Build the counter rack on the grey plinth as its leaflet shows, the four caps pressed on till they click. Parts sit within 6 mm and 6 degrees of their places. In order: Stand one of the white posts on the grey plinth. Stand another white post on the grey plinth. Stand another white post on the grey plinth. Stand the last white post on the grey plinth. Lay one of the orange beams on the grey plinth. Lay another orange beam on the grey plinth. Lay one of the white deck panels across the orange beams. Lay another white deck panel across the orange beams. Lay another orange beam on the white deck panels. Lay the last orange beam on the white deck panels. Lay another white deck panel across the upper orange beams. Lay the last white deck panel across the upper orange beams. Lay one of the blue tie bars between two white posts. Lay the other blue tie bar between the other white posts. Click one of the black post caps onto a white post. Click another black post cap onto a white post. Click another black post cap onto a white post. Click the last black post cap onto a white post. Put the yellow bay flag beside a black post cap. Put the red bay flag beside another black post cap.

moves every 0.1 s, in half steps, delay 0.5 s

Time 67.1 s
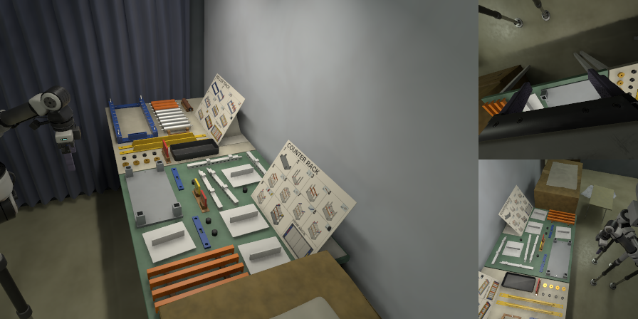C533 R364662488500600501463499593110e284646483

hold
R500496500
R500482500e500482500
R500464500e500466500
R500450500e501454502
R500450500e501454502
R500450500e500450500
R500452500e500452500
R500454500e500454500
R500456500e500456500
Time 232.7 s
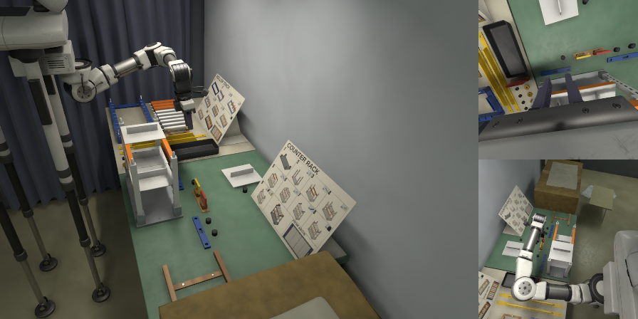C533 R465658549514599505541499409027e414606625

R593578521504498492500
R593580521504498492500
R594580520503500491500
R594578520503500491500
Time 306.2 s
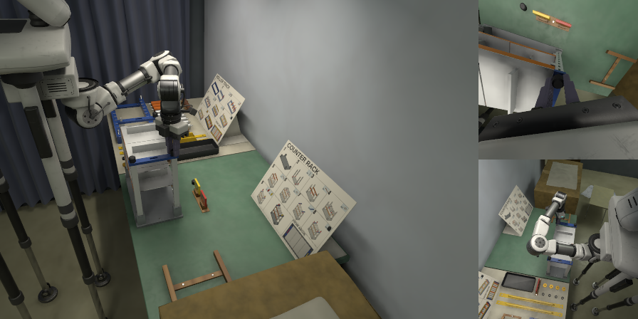C533 R453652489501600499581499441021e432600577

hold
hold
hold
hold
hold
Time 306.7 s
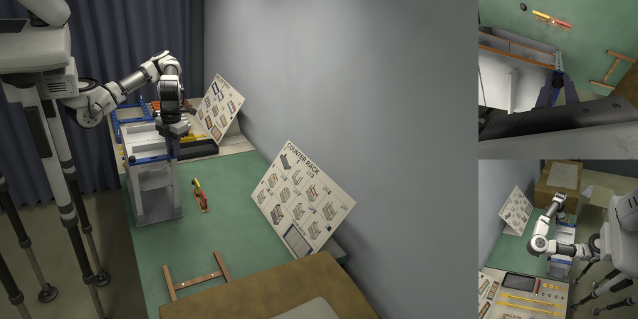C533 R453652489501600499581499441021e432601578

R504470499501502502500
R515446494501504502511
R550456480500512500500
R583496469500522500500
R589546467500528500500
R572578474500528500500
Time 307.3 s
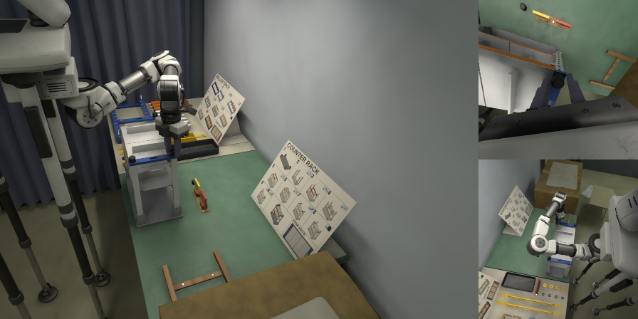C533 R453652489501600499581499441033e432601578

R545586484499524498500e532556483
R528572491499518498500
R514546495499510498500
hold
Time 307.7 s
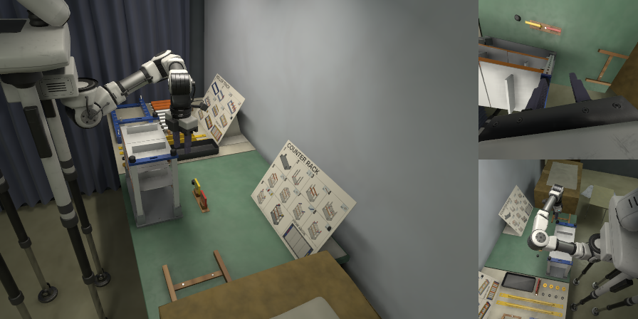C533 R464646485500600500574499433044e435599572

hold
hold
hold
B500501500
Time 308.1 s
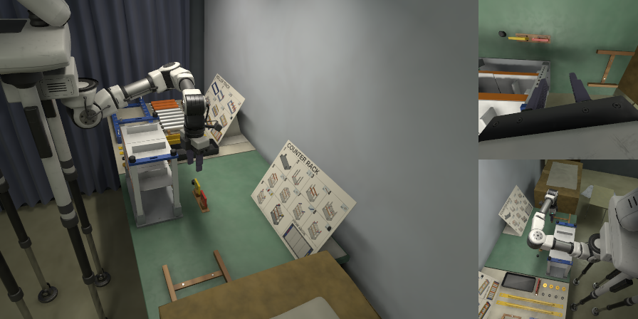C533 R473662482500600499563500422044e442609567

B500505500
B500510500
R498500501 B500516500
B500521500
B500527500
